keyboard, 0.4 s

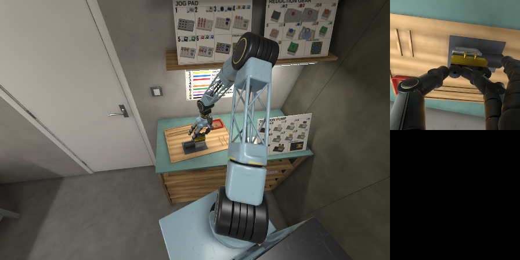R 65 884 747, 0 100 0, -94 0 -34, 20, tips 0 -24 176, 30 96 175, 0 20 178, -30 100 174. Camera 1916, 0 75 66, 100 0 0

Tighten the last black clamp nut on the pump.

> e48 x14 ring 0 -4 2
